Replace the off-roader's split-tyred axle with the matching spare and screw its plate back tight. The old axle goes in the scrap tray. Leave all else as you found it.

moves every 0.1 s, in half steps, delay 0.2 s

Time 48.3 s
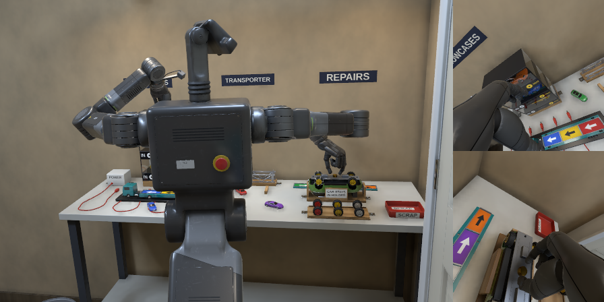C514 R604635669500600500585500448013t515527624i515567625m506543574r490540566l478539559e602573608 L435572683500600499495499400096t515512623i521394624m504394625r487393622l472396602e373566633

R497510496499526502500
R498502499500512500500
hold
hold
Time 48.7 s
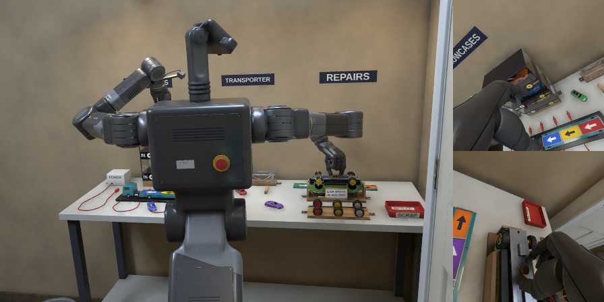C514 R604637669500600500574500433013t515527624i515567625m506543574r490540566l478539559e600574611 L435572683500600499495499400096t515512623i521394624m504394625r487393622l472396602e373566633

R499498497
Rt500505500i500495500
R498498499500498500500
R498498499500496500500i501495500
R498498499500494500500t500504500i501496500
R498498499500488500500t501503499i501496499
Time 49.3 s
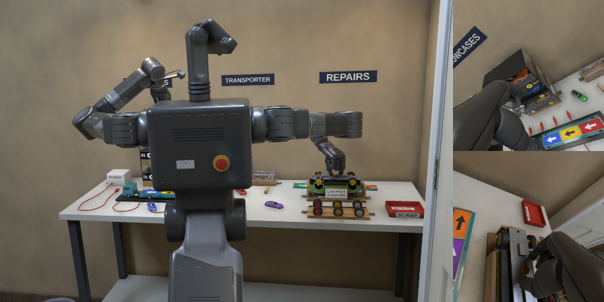C514 R604637669500600500574500433008t515531624i515563625m506544574r490540566l478539559e599574611 L435572683500600499495499400096t515512623i521394624m504394625r487393622l472396602e373566633

R498498499500476500500t501508498i501491497m500500497r500500498l501500498
R499498497502452501500t501511496i502487495r500500497
R499496497502418501500m500500497l501500497
R499496497500394500500t501511496m500500497r500500497
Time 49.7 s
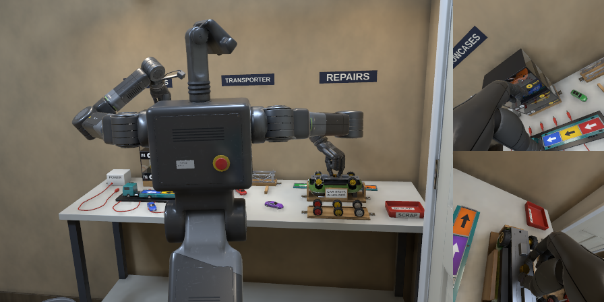C514 R603637669500600499579500439005t515533624i516562625m506544574r490540565l478539559e600574610 L435572683500600499495499400096t515512623i521394624m504394625r487393622l472396602e373566633

R498496499501384498500m500500497r500500497l501500498
R498496499501382498500t501512497m500500497l500500498e543474414
R498496499502380501500m500500497r500500497l500500498
R498496499502382501500
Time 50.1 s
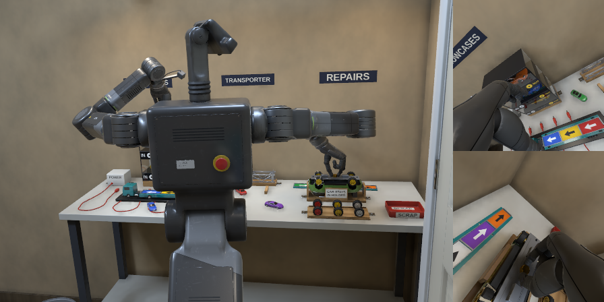C514 R604637669500600500600500510004t515533624i516560625m506544569r490540561l479540556e610570594 L435572683500600499495499400096t515512623i521394624m504394625r487393622l472396602e373566633

R496496498502382501500m500500497r500501497l500501498
R496496498500388500500
R498496499500402500500m500500497l500501498
R498498499502414501500
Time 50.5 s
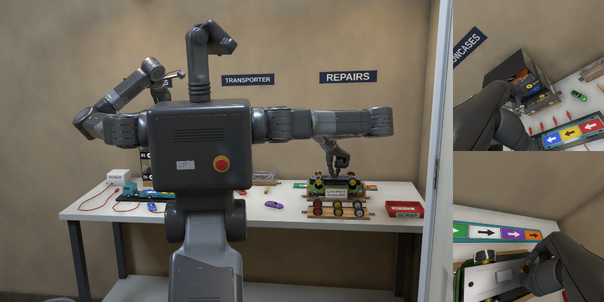C514 R603637669500600500570500572004t515533624i516561625m507544566r490540558l479540553e614567580 L436572683500600499495499400096t515512623i521394624m504394625r487393622l472396602e373566634

R498498499502422501500i502487496m500501498r500501499l500501499
R498496499502428501500
R498496499500432500500
R498498499500434500500r500501499
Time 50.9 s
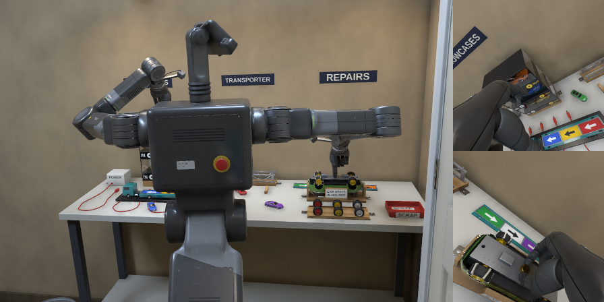C514 R603637669500600499509501600004t515534624i516561625m507545563r490541557l478541552e616565571 L435572683500600499495499400096t515512623i521394624m504394625r487393622l472396602e373567633

R498498499500432500500
R498496499500430500500e496504527
R498496499500426500500
R497496501502416501500
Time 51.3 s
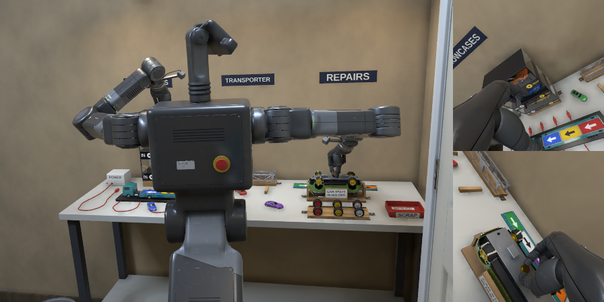C514 R604637669500600499470501595004t515534624i516561625m507545563r490542556l478542551e615565573 L435572683500600499495499400096t515512623i521394624m504394625r487393622l472396602e373567633

R498498499502400501500
R498498499502386501500
R496498498500382500500
R496498498500382500500
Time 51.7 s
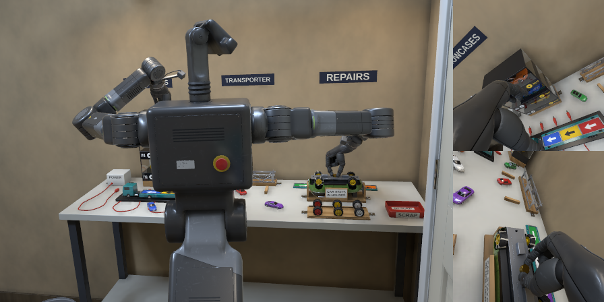C514 R604637669500600500417500556004t516534624i516561625m507545563r490542556l478542551e612570588 L435572683500600499495499400096t515512623i521394624m504394625r487393622l472396602e373566633

R496498498501380498500e434510626
R496496498501404498500
R496496498499448497500
hold
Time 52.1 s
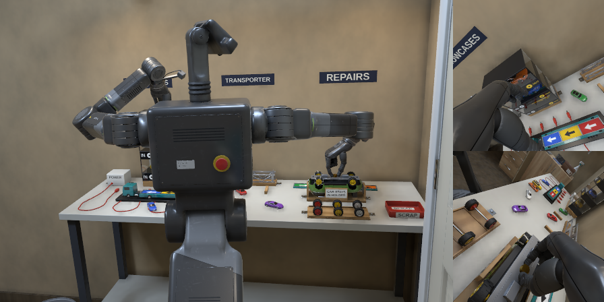C514 R604637669499600501401499489004t516533624i516561625m507545563r490542556l478542551e604573605 L436572683500600499495499400096t515512623i521394624m504394625r487393622l472396602e373566633

R499496497
hold
hold
R498498499500502500500t500509497i501491497
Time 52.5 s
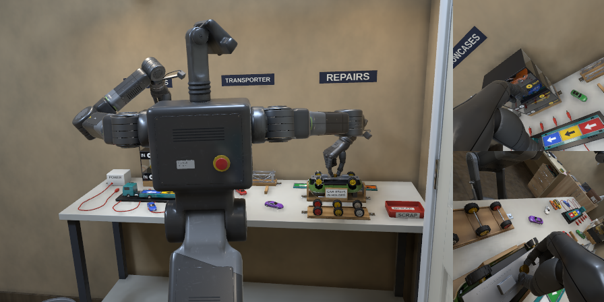C514 R603637669499600500406500467005t516533624i516560625m507545563r490542556l478542551e599573611 L436572683500600499495499400096t515512623i521394624m504394625r487393622l472396602e373566633

R498496499500508500500t500503499i500497499
R498488499500522500500t500499500i500501500
R498480499500540500500t500499500i500501500
R499482497500572500500t500498500i500502500
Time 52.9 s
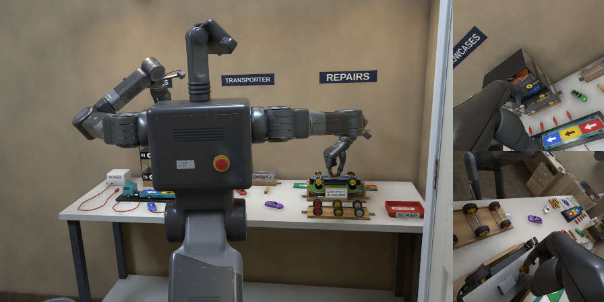C514 R603637669500600500404500473006t516532624i516562625m507545563r490542556l478542551e600573610 L435572683500600499495499400096t515512623i521394624m504394625r487393622l472396602e373566633

R500490496501602498500t500498500i500502500e560482391
R500494496500618500500t500496500i500504500m500500502r500498503l500500502e557476379
R497496496500620500500m500499507r500498506l501498505
R496496498502612501500t499497500i499502500m500500507r500499505l500499503
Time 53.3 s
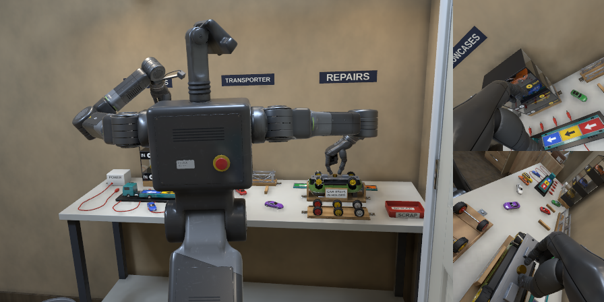C514 R604635669501600500403501523009t516530624i516564625m507545563r490542556l478542551e608571598 L436572683500600499495499400096t515512623i521394624m504394625r487393622l472396602e373566633

R496496498502602501500i499501500m500499504r500500503l501498505
R496498498502590501500m500500502r500500502
R496498498502580501500m500500502r500500502
R496496498502572501500r500500502l500500502
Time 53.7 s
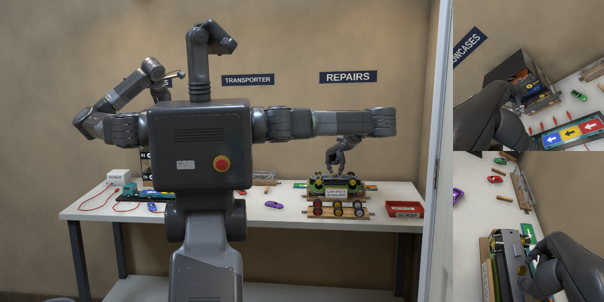C514 R604635669500600499443501582013t515527624i515566625m507544569r490541562l478539557e615566578 L435572683500600499495499400096t515512623i521394624m504394625r487393622l472396602e373566633

R496496498500568500500m499500502r500500502
R498498499500568500500m499500502r500500502
R498498499500568500500m500500502r500500502
R498498499500570500500m500500502
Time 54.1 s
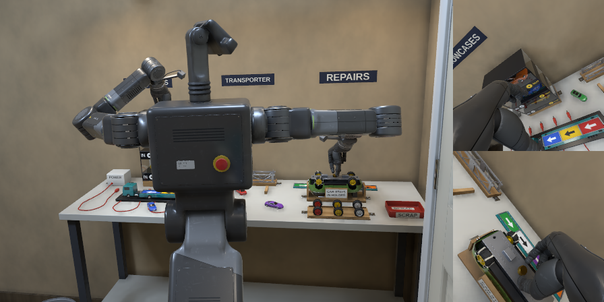C514 R603635669500600499495501600014t515527624i515567625m506544572r490540565l478539559e616564571 L435572683500600499495499400096t515512623i521394624m504394625r487393622l472396602e373566633

R500496500500574500500
R499496502501588498500
R499496502501602498500m500500501
R497496501501610498500
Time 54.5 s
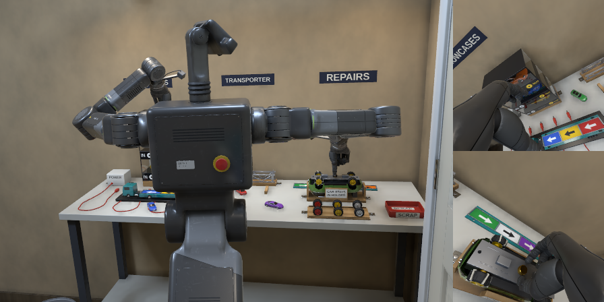C514 R603635668499600499537501593014t515527624i515567625m506544574r490540566l478539560e616565572 L436572683500600499495499400096t515512623i521394624m504394625r487393622l472396602e373566633

R498498499500618500500
R498498499500622500500e468520600
R498498499498624499500
R498496499498624499500e455514600
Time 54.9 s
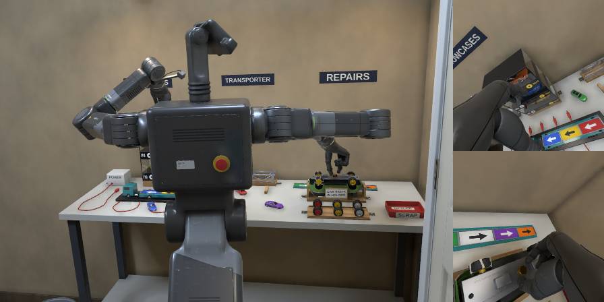C514 R603635669499600501591500542014t515527624i515567625m506544574r490540566l478539560e613569584 L435572683500600499495499400096t515512623i521394624m504394625r487393622l472396602e373566633

R496498498498620499500
R496500498498596499500
R497504496497566501500
R499508497499548502500
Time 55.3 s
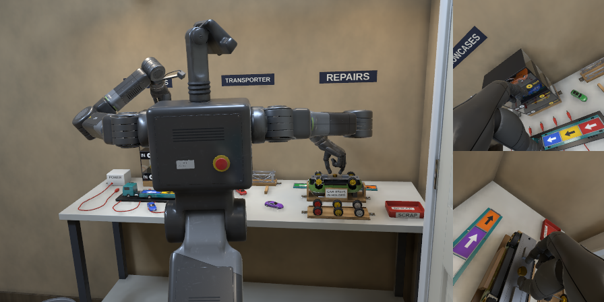C514 R603635669500600501590500456014t515527624i515567625m506544574r490540566l478539560e603573606 L435572683500600499495499400096t515512623i521394624m504394625r487393622l472396602e373566633

R499512497500542500500
R496510498500528500500
hold
hold
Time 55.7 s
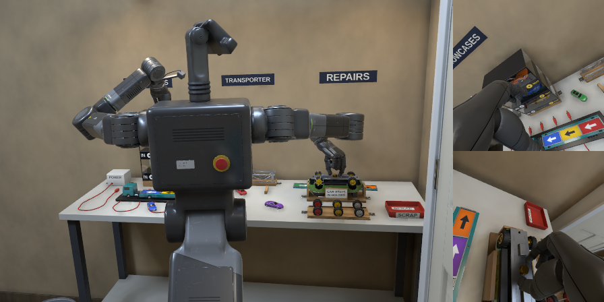C514 R603637669500600500574500433014t515527624i515567625m506544574r490540566l478539560e599576611 L435572683500600499495499400096t515512623i521394624m504394625r487393622l472396602e373566633

hold
R499496497500498500500t500502500i500498500
Rt500505500i500496500
R501498498500496500500i500496500
R500498500500490500500t500504500i500495500
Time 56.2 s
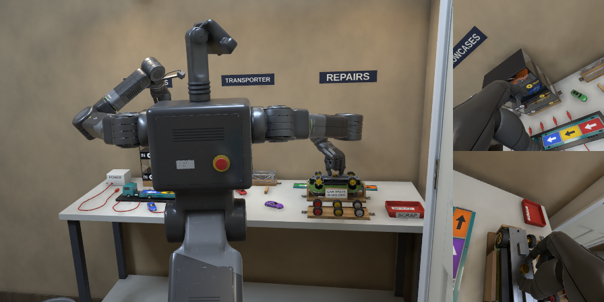C514 R603637669500600500574500433012t515528624i515566625m506544574r490540566l478539560e599576611 L435572683500600499495499400096t515512623i521394624m504394625r487393622l472396602e373566633

R499498497500478500500t500504500i500495500
R496496498500464500500t500503499i500497499e515486483
R498498499500432500500t500507498i501493498m500500498r500500498l500500498
R499498497500404500500t501511496i502488495m500500497r500500497l501500497
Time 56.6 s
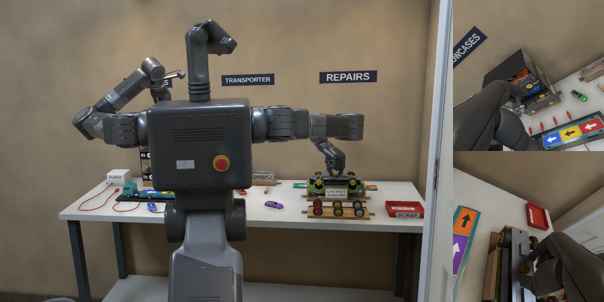C514 R603637669500600500583500444006t515532624i515562626m506544574r490540566l478539560e601575609 L435572683500600499495499400096t515512623i521394624m504394625r487393622l472396602e373566633

R499496497502386501500i502488496m500500497
R499496497502384501500t501512496i502488496m500500497r500500497l501501497
R498496499502380501500t501512497m500500497r500500497
R498496499501382498500m500500497l500500498e534468410
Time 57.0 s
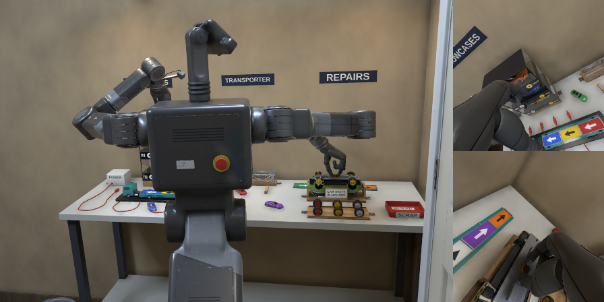C514 R604637669499600500599501511004t515533624i516561625m506544571r491540563l479539556e609571595 L435572683500600499495499400096t515512623i521394624m504394625r487393622l472396602e373566633

R498496499501382498500m500500497r500500497l500500498
R498496499502384501500
R498496499502396501500m500500497r499501497l500501498
R498496499502410501500
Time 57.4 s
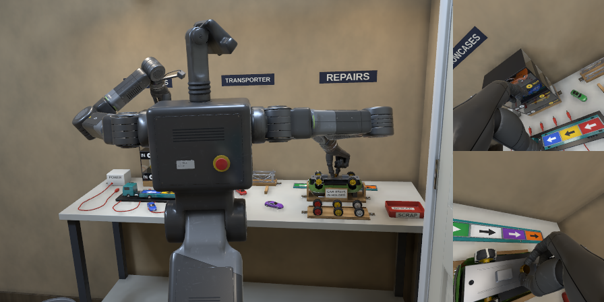C514 R603637669500600499561501580004t515534624i516561625m507544568r491540559l479540554e615566578 L435572683500600499495499400096t515512623i521394624m504394625r487393622l472396602e373566633

R498498499500420500500m500500497l500501498
R498498499500428500500m500500497r500501498
R498496499502430501500
R500496500502432501500
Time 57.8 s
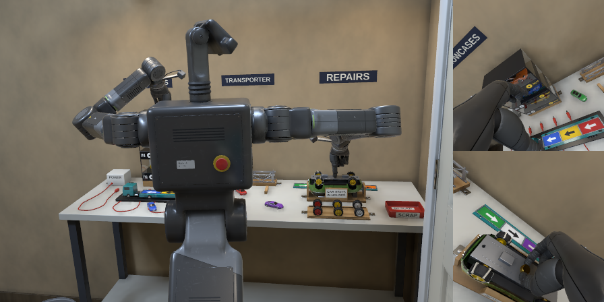C514 R603637669500600499514501599004t515534624i515561625m507544565r490541557l478541552e616565572 L436572683500600499495499400096t515512623i521394624m504394625r487393622l472396602e373566633

R500498500500432500500
R498498499500428500500
R498496499500426500500
R498498499502420501500
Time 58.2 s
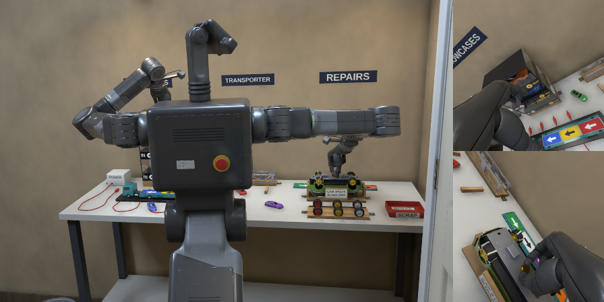C514 R604637669500600499468501595004t515534624i516561625m507544563r490542556l478541551e615565573 L435572683500600499495499400096t515512623i521394624m504394625r487393622l472396602e373566633

R498496499502408501500
R498496499502394501500e476520588
R497498501500384500500
R497498501501382498500
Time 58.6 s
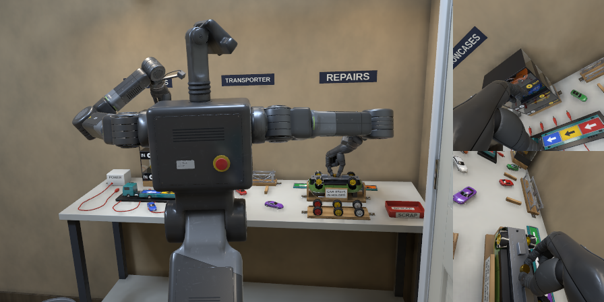C514 R604637669500600500416500554004t515534624i516561625m507544563r490542556l478541551e613569586 L436572683500600500495500400096t515512623i521394624m504394625r487393622l472396602e373566633

R496498498501380498500
R496496498500390500500
R496496498498430499500
hold
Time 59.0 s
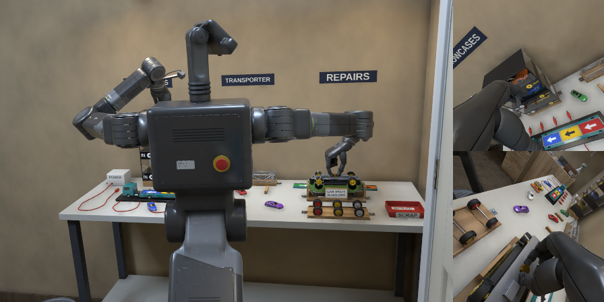C514 R604637669500600501401500488004t516534624i516561625m507544563r490542556l478541551e605572603 L436572683500600499495499400096t515512623i521394624m504394625r487393622l472396602e373566633

R497496496499494497500
hold
hold
hold
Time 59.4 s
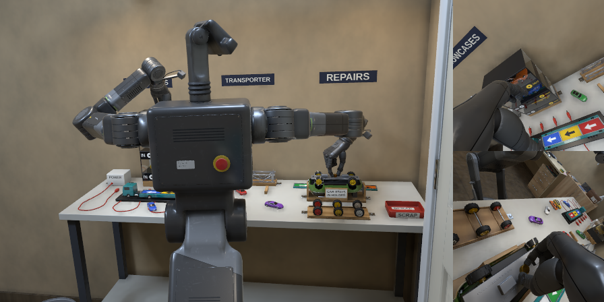C514 R604637669499600500406500467004t516533624i516561625m507544563r490542556l478541551e599573612 L436572683500600499495499400096t515512623i521394624m504394625r487393622l472396602e373566633

Rt500509498i501492498m500501500r500501500
R498498499t500502499i500498499m500501500
R498498499500504500500t500499500i500501500m500499500r500499500
R498496499500510500500t500499500i500501500m500499500r500499500
R498488499500524500500t500498500i500502500e517488479
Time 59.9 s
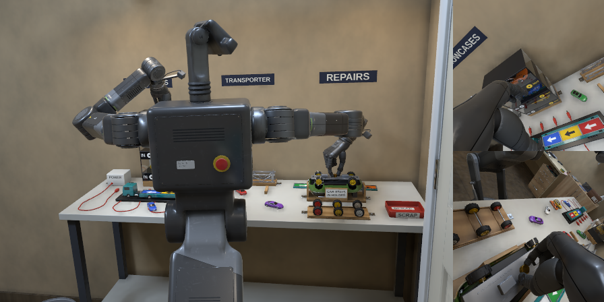C514 R603637669500600500405500468006t516532624i515562625m507545563r490542556l478541551e599573612 L435572683500600499495499400096t515512623i521394624m504394625r487393622l472396602e373566633

R499480497501540498500t500498500i500502500
R499482497501570498500t500497500i500503500
R499490497500600500500t500497500m500500502r500499502l500499501
R500496496500618500500t500497500m500500506r500499504l500499503
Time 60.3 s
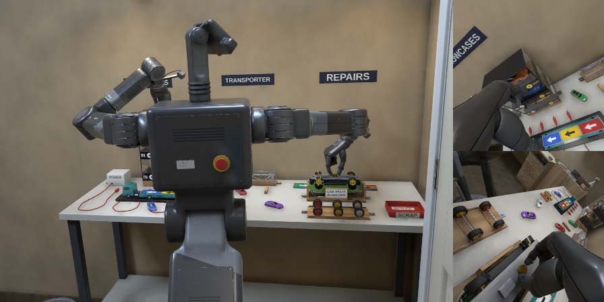C514 R603635669501600500401500487009t516530624i515564625m507544563r490541556l478541551e602572608 L435572683500600499495499400096t515512623i521394624m504394625r487393622l472396602e373566633

R497496496502620501500i500501500r500499507l500499503
R496494498502612501500m500500505l501499506
R496496498502600501500r500500504
R498498499502590501500m500500502
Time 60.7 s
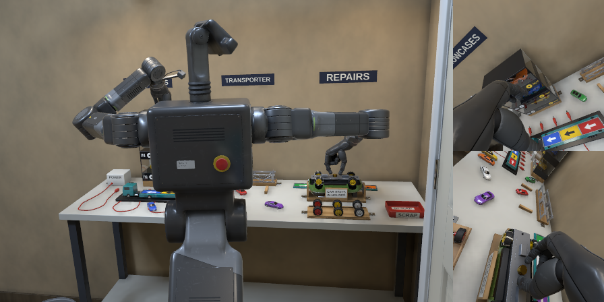C514 R604635669500600499425501567013t515527624i515566625m507544569r490540563l478540555e614568582 L436572683500600499495499400096t515512623i521394624m504394625r487393622l472396602e373566633

R498498499502580501500m499500502r500500502l500500502
R498496499502574501500m499500502
R496496498500572500500m500500502
R496498498500570500500m500500502
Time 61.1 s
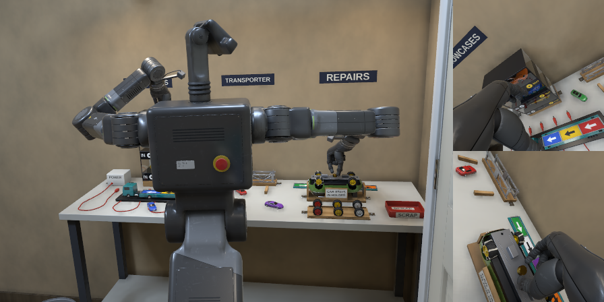C514 R604635669500600499473501596013t515527624i516566625m506543571r490540565l479539559e616565572 L435572683500600499495499400096t515512623i521394624m504394625r487393622l472396602e373566633

R497496501500570500500m500500502
R500498500500570500500m500500502
R500496500500576500500e499500521
R498498499501590498500
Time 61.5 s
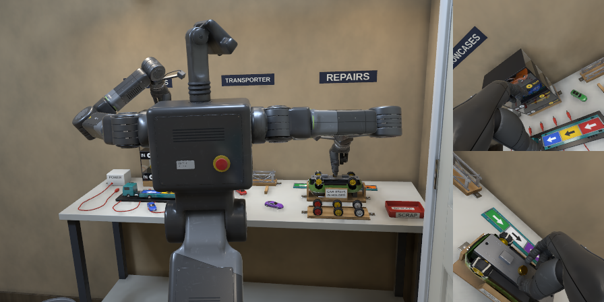C514 R603635669499600499519501598013t515527624i516567625m506543574r490540566l479539559e616565571 L435572683500600499495499400096t515512623i521394624m504394625r487393622l472396602e373566633

R497496501501602498500
R497498501501612498500
R499496502500620500500e476518593
R499498502500622500500
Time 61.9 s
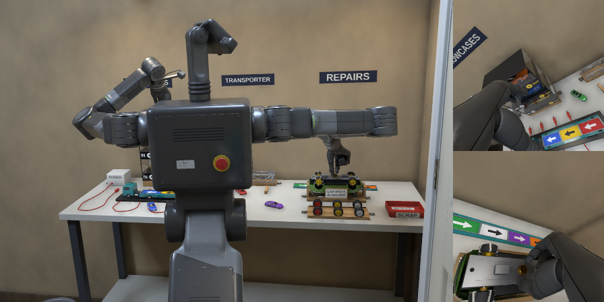C514 R603635669499600500575500566013t515527624i516567625m506543574r490540566l479539559e614567581 L435572683500600499495499400096t515512623i521394624m504394625r487393622l472396602e373566633

R500496500498624499500
R497498496498624499500e455518600
R496498498497618501500
R496500498497594501500
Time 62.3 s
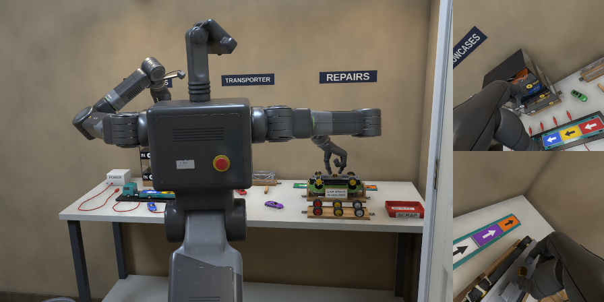C514 R604635669500600501599501489013t515527624i516567625m506543574r490540566l479539559e607571599 L435572683500600499495499400096t515512623i521394624m504394625r487393622l472396602e373566633

R497504496497566501500
R498510495498548499500
R497512496498540499500
R496508498500524500500
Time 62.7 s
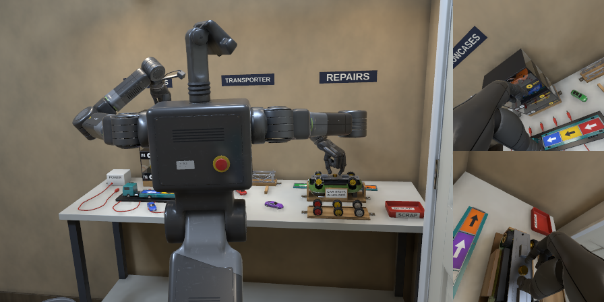C514 R604635669500600500583500444013t515527624i516567625m506543574r490540566l479539559e602573608 L435572683500600499495499400096t515512623i521394624m504394625r487393622l472396602e373567634

R498502499500510500500
hold
hold
Rt500503500i500498500
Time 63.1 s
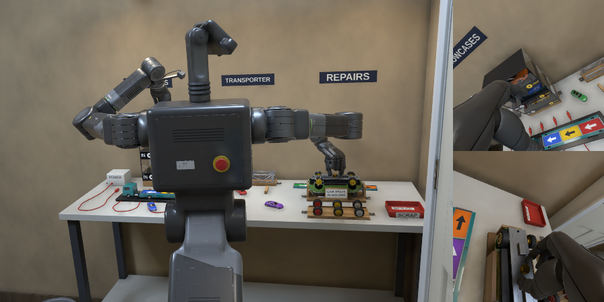C514 R603637669500600500573500432013t515527624i516567625m506543574r490540566l479539559e599575611 L435572683500600499495499400096t515512623i521394624m504394625r487393622l472396602e373567633

R498498499500498500500t500505500i500496500
R498498499500494500500t500505500
R498498499500490500500t500505500i500496500
R499496497500480500500i500495500
R498496499500464500500t500502499i500497499
